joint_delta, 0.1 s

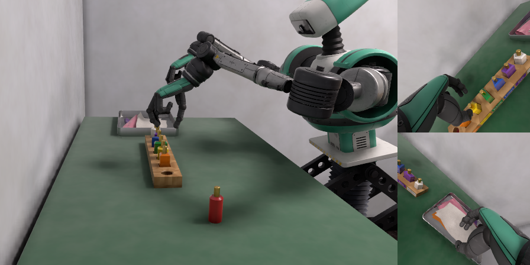R joints 64 75 -28 107 79 -79 13, 543 -359 170, -1 0 -100, 98 20 -1, 32, tips 15 23 124, 23 70 125, 7 70 125, -10 40 66, -21 39 60. L joints 104 46 -81 106 60 -76 54, 599 117 131, 5 3 -100, -99 14 -5, 37, tips 15 -21 125, 24 -73 125, 7 -73 125, -10 -41 66, -22 -39 59. Torso joints 158. Base. Camera 618 1174 370, -10 -97 -24, -99 9 5

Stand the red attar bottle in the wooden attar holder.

R499500499500499501500501t500500500i500500500m500500500r500500500l501500499 L503561500536510502497499t500500500i500500500m500500500r500500500l500500500 B500500500
